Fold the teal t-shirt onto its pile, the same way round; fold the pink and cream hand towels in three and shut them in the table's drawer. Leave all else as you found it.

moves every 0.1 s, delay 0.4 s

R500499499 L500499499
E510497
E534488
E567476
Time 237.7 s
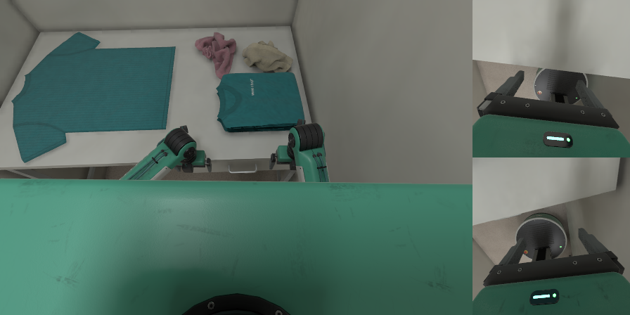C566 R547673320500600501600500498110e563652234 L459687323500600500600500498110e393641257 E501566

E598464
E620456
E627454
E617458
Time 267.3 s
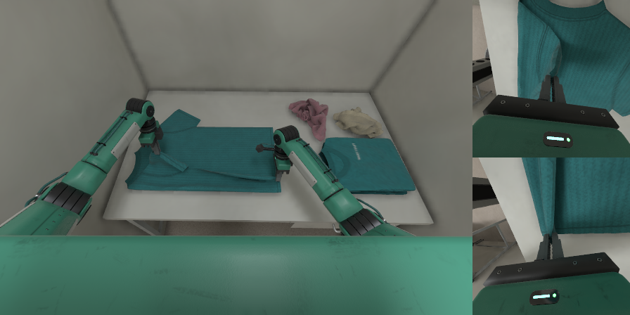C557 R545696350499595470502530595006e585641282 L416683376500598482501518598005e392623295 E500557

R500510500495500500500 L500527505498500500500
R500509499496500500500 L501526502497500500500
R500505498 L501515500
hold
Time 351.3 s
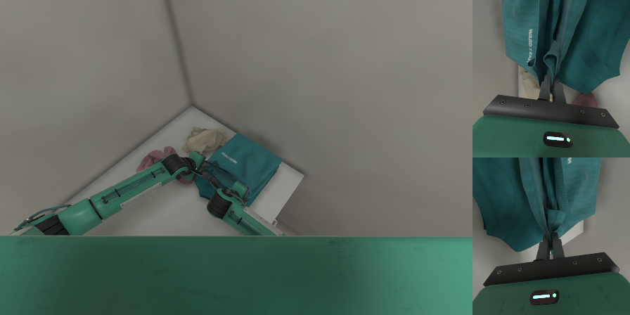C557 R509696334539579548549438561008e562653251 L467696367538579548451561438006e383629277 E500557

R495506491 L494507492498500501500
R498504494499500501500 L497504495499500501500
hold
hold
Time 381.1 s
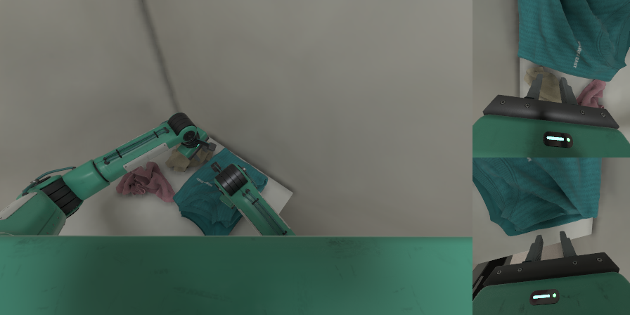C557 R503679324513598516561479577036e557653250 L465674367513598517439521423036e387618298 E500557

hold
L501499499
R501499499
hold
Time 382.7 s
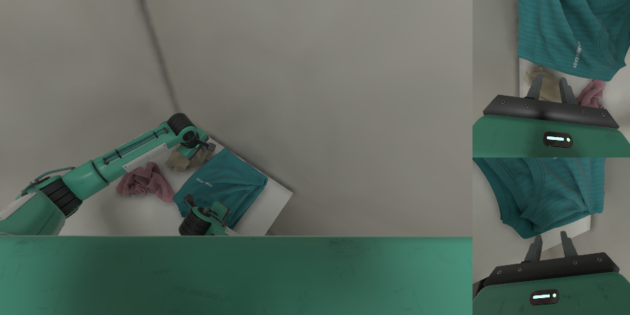C557 R488686307531587538554451568039e551653240 L464674367513598517439521423036e387618297 E500557

R501513499507500495500e497499501
R502514500507499495500
R502514500507499495500
R502514500507500495500
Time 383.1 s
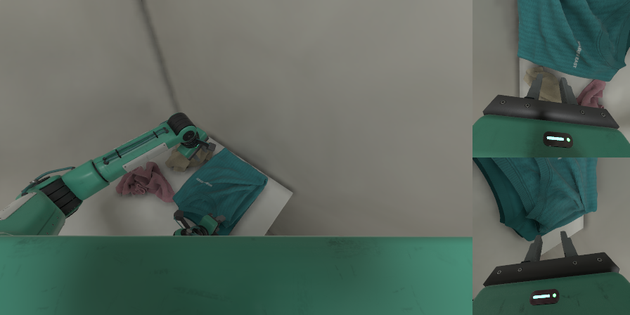C557 R485690303540576550548435560039e547653235 L465674367513598517439521423036e387618297 E500557

R501514499506500495500
R501515499506500495500
R501512500505500496500
hold
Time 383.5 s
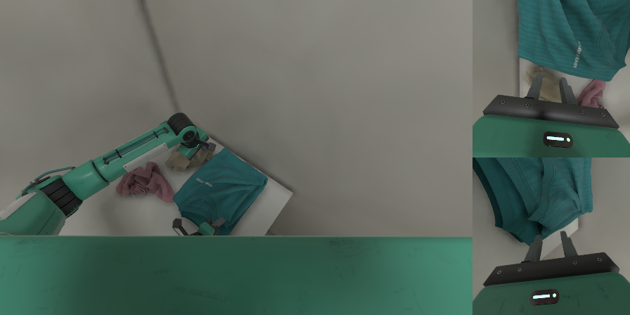C557 R485696303545568558542427553039e546653236 L465674367513598517439521423036e387618297 E500557

hold
hold
hold
hold
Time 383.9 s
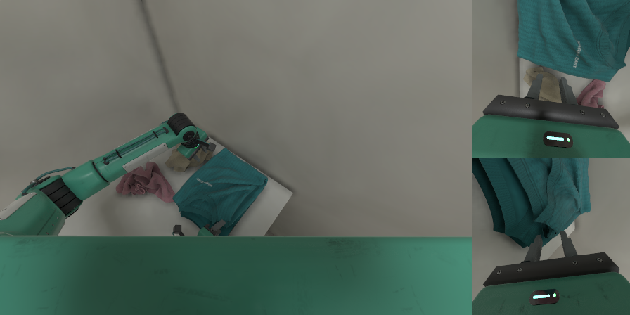C557 R485703303551558564536418545039e543652237 L465674367513598517439521423036e387618297 E500557

R501500499
R501500500
hold
hold
hold
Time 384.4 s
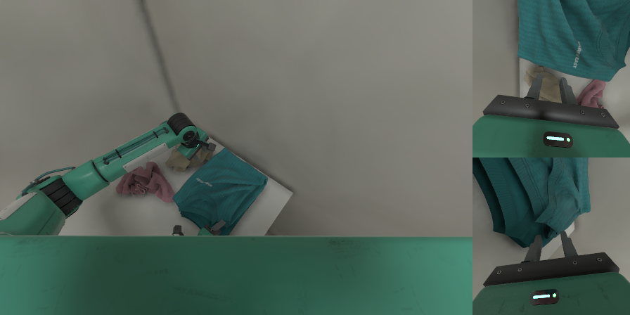C557 R485703303551557564536418545039e543652237 L465674367513598517439521423036e387618297 E500557

hold
hold
R499500498
hold
R500499498
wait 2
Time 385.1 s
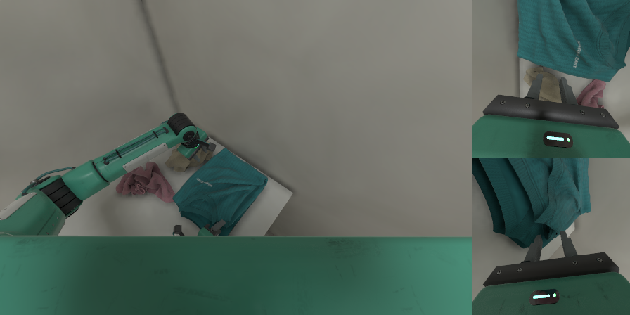C557 R485703304551557564536418545039e543652237 L465674367513598517439521423036e387618297 E500557

hold
Re502501511
Re507501526
Re509500537
Re507498541
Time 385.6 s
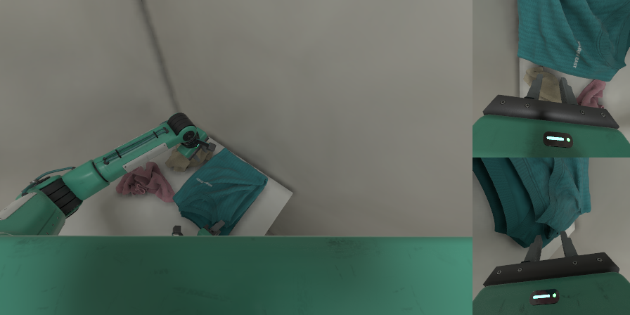C557 R485703303551558564536418545039e543652237 L465674367513598517439521423036e387618297 E500557

Re505495541
Re502493540
Re500492538
Re498490537
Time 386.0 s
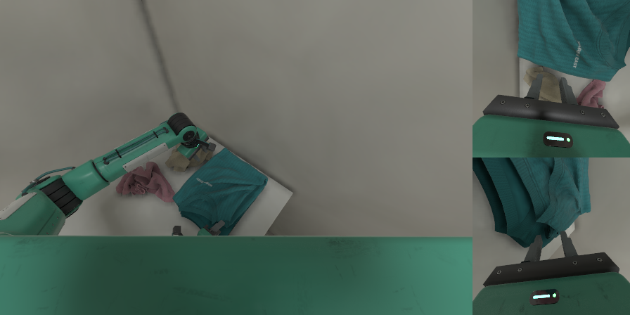C557 R485703303551557564535418545039e545652246 L465674367513598517439521423036e387618297 E500557

Re496490531
hold
hold
hold
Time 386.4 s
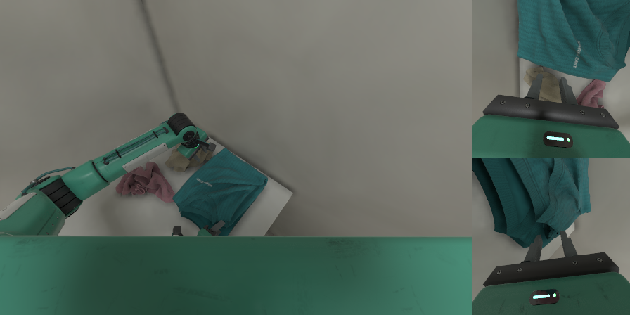C557 R485703303551557564535418545039e547649263 L465674367513598517439521423036e387618297 E500557

hold
hold
R502500500
R503500502501501500500 B499500502
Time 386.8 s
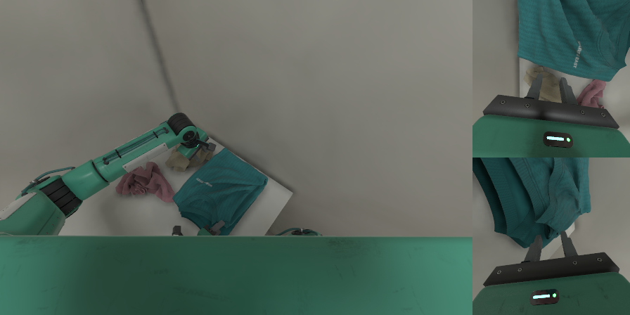C557 R485703303551558564536418545039e546647271 L465674367513598517439521423036e387618297 E500557

R504499503 B498501504
R505498502500501500500 B496501505
R506499503500501500500 B495501507
R507499505500502500500 B495501508
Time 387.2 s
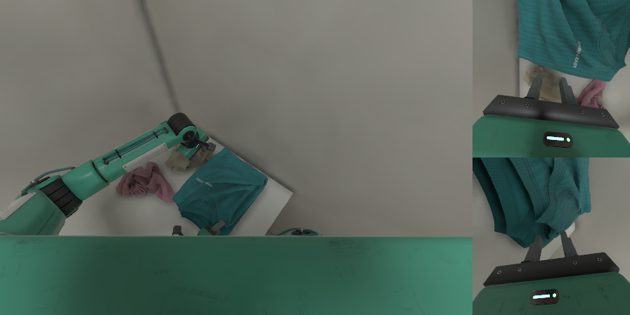C557 R485703303551558564536418545039e546647271 L465674367513598517439521423036e387618297 E500557

R508499506500502500500 B494501510
R509500507500502500500e505498507 B493502511
R510500508500503500500 B492502512
R511499509500503500500 B491502513
